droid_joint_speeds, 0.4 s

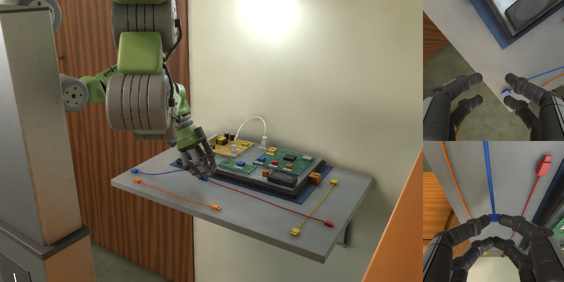R joints -36 -42 91 41 24 -134 79, 366 -122 73, 3 -49 -87, 100 5 0, 9, tips 19 -11 144, 18 14 145, -18 4 146, -18 -5 145. L joints -8 -35 87 54 52 -139 117, 429 150 120, -4 2 -100, -57 -83 0, 31, tips 19 24 147, 18 -24 147, -18 -24 146, -18 24 146. Torso joints 828. Base. Camera -490 -776 618, 74 55 -38, 59 -81 0

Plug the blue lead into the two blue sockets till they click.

[0.56, -0.14, 0.08, 0.40, 0.52, 0.35, -1.01, 1.00, 0.000, 0.000, 0.000, 0.000, 0.000, 0.000, 0.000, 0.000, 0.000, 0.000, 0.000, 0.000, -0.02, -0.47, -0.04, 0.50, -0.07, 0.02, -0.52, 0.75, 0.000, 0.000, 0.000, 0.000, 0.000, 0.000, 0.000, 0.000, 0.000, 0.000, 0.000, 0.000, 0.000, 0.000, 0.000, 0.000]
